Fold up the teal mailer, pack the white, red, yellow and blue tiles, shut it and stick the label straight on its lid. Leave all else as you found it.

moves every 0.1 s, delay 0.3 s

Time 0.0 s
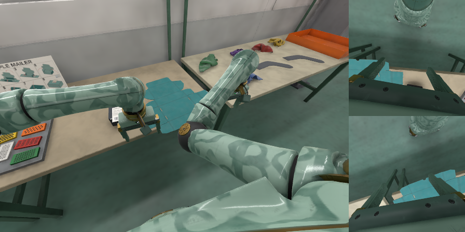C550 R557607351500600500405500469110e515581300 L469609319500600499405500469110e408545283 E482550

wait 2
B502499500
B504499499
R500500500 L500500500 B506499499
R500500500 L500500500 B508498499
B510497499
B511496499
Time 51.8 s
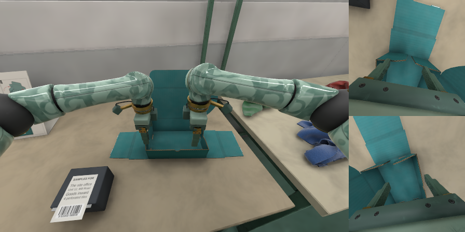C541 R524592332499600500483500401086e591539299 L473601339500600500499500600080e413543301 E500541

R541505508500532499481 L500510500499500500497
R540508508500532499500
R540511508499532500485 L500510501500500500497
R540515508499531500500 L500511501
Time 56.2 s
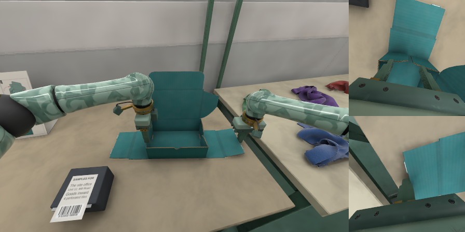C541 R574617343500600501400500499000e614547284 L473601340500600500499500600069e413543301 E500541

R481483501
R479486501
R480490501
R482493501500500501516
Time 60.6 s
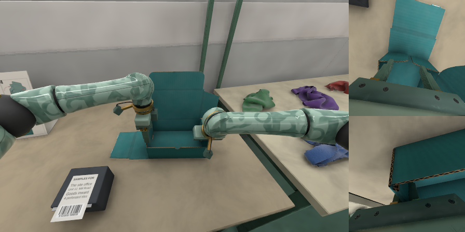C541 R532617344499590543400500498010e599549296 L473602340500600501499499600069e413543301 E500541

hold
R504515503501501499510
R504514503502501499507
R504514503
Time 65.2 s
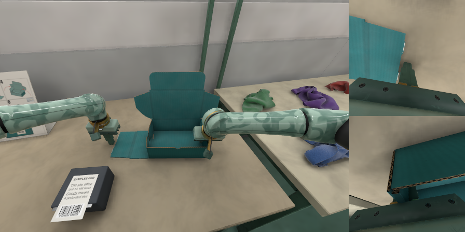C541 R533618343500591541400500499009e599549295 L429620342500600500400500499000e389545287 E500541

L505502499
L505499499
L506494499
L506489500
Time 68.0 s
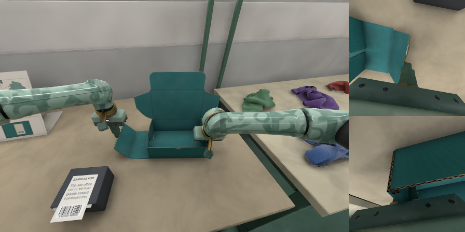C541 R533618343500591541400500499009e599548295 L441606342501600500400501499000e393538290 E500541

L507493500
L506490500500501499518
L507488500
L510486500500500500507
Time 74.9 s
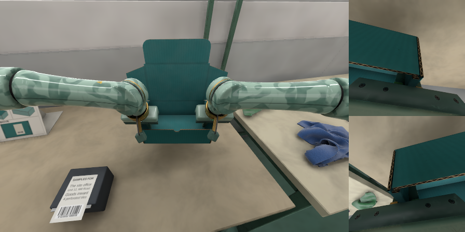C541 R532592342501590543400501500009e600533294 L473592342502591542400502501009e406526296 E500541

B494514503
R498499498 B492519505
B490525506
B488530507
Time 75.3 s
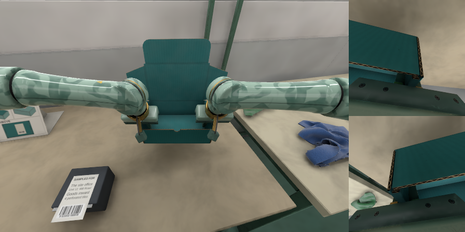C541 R532592342501590543400501500009e598533293 L473592342501591542400501501009e405526295 E500541

L499500500500500500500 B485535509
B483539510
B482543511
B481547511
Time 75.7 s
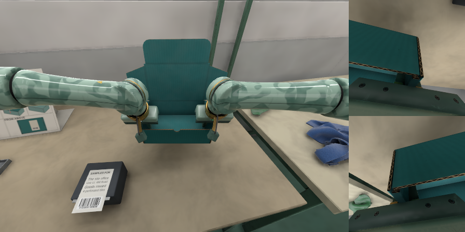C541 R532592342501590543400501501009e597533293 L473592342501591542400501501009e404526295 E500541

B479550512
B478552513
B477554514
B477555514
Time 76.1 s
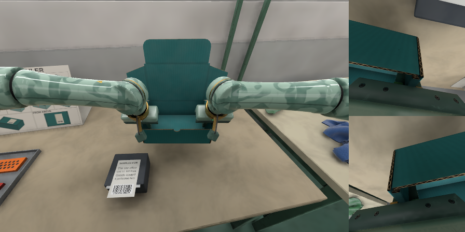C541 R532592342501590543400501501009e596533293 L473592342502591542400501501009e403526294 E500541

B477556513
B477555513
B477554513
L500500499 B478553514
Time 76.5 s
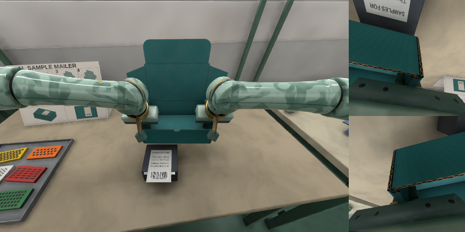C541 R532592342501590543400501501009e597533293 L473592342502591542400501501009e403526295 E500541

B479551513
B480548512
B481545511
B483541510
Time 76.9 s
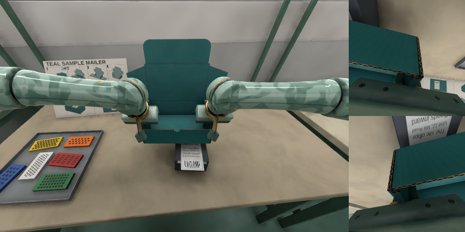C541 R532592342501590543400501501009e597533293 L473592342502591542400501501009e403526295 E500541

B485537509
B486533508
B488528507
B491522506
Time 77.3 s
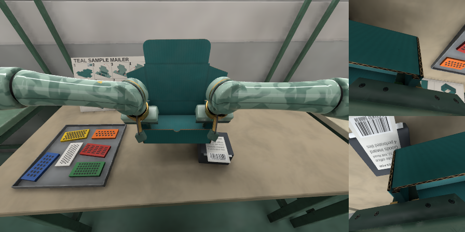C541 R532592342501590543400501501009e598533294 L473592342502591542400502501009e404526295 E500541

B494516504
B496510502
hold
hold
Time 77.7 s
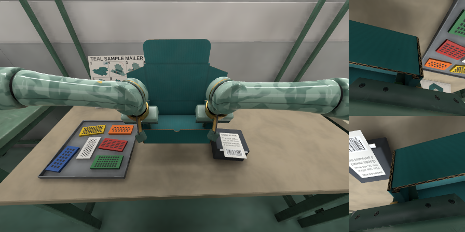C541 R532592342501590543400501501009e599533294 L473592342502591542400502501009e406526296 E500541

hold
R500499499499500502500
hold
hold
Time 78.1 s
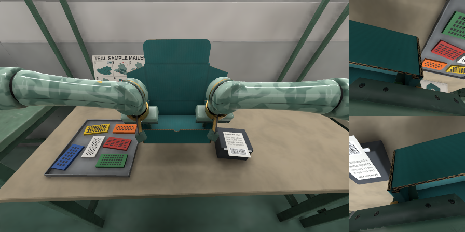C541 R532592342501590543400501501009e600533294 L473592342502591542400501501009e406526296 E500541

R500499499500499502500
hold
hold
R499498499
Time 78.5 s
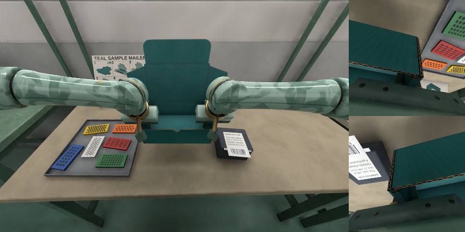C541 R532592342501591542400501501009e600533294 L473592342502591541400501501009e406526296 E500541

hold
R500505499500500501500 L500506499500500500500
R500519499 L500519499
R500531500 L500530500
R500535500 L500534500
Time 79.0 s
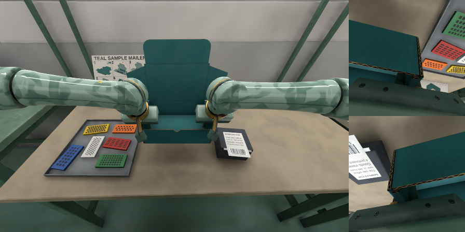C541 R532593342501590543400501500009e600534294 L473593342502591541400502501009e406527296 E500541

R500535499 L501533499
R500534499 L501533498
R500530499 L501529499
R500521499 L500520499
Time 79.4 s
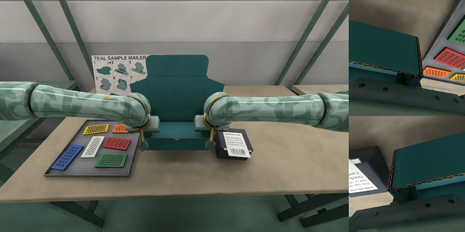C541 R532607342500591542400500500009e600542295 L473607342501591541400501501009e408535298 E500541

R500513499 L500511499
R500510499 L501507499
R501508499 L501504499500501499517
R500505499
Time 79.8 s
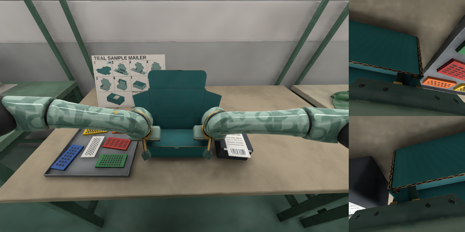C541 R532617342500590543400500500009e599548295 L473616342501591541400500500009e409541299 E500541

L500502500501500499500
hold
L499494498501500500508
L499478495
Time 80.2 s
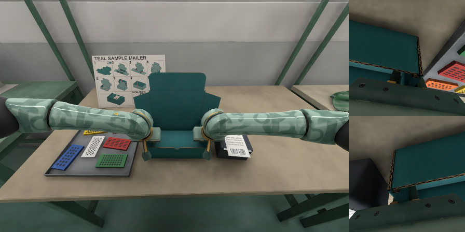C541 R532618342500591541400500500009e598549295 L473617342502591541400501501026e409542299 E500541

L499461493495500501504
L499452488483499502500
L492454488477499502509
L480464491478499501500
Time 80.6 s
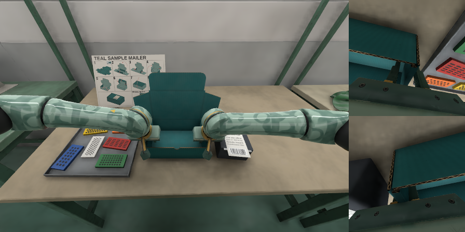C541 R532618342500591541400500500009e599549295 L473609340502592539400501501038e407536298 E500541

L465477495481499500509
L454488498485499500500
L446496498489499500506
L442503495
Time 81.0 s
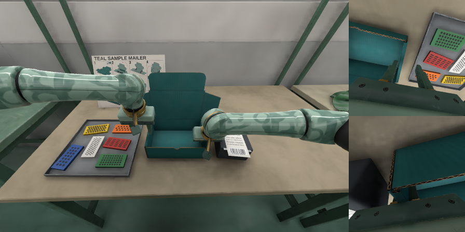C541 R532618342500591541400500500009e598549295 L465594337500599510400500500056e404526295 E500541

L440508492498499500506
L440511490
L442513490499500501504
L447516490
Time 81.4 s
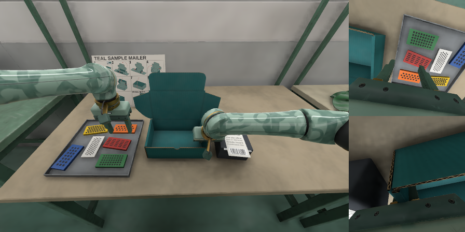C541 R532618342500591541400500500009e599549295 L442595335501600501400501499068e390529286 E500541

L453520492500499501500
L460525493
L471522494
L485512497500500500500
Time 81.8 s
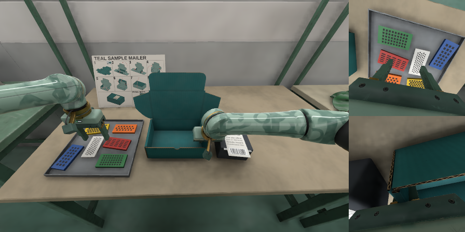C541 R532618342500591541400500500009e599549295 L419602331500600500400500498072e377535274 E500541

hold
hold
hold
hold
